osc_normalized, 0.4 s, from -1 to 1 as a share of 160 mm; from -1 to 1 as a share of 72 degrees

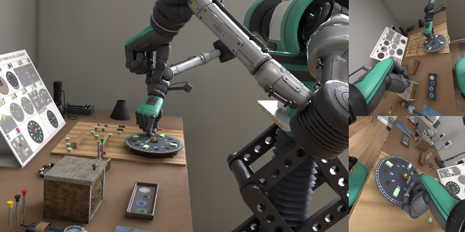R 395 -185 810, 0 0 -100, 34 94 0, 3, tips 18 34 106, 19 58 108, 6 45 63, -10 43 56, -22 41 51. L 402 234 1061, -1 0 -100, -57 82 0, 0, tips 14 -41 123, 18 -52 126, 6 -44 68, -10 -42 60, -21 -40 54. Base. Camera 386 1011 1206, -5 -97 -26, -99 3 10

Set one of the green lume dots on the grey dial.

[0.000, 0.000, 0.000, 0.000, 0.000, 0.000, 0.90, 0.000, -0.056, 0.025, -0.013, 0.075, 0.038, 0.000, 0.000, 0.000, 0.000, 0.000, 0.000, 0.000, 0.000, 0.000, 0.000, 0.000, 0.000, 0.000, 0.000, 0.000, 1.00, 0.000, 0.000, 0.000, 0.000, 0.000, 0.000, 0.000, 0.000, 0.000, 0.000, 0.000, 0.000, 0.000, 0.000, 0.000, 0.000, 0.000, 0.000]
